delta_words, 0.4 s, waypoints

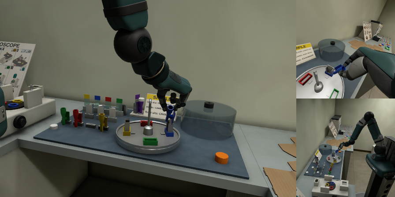R 75 174 569, -3 87 49, 99 -5 14, 5, tips 15 33 124, 15 61 126, 7 45 64. Base. Camera 313, 2 26 97, 100 -7 0

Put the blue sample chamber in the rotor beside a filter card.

R right 2 down 24 near 2 tipaway 1 cw 1 close 5t500507498i501493498m500500500
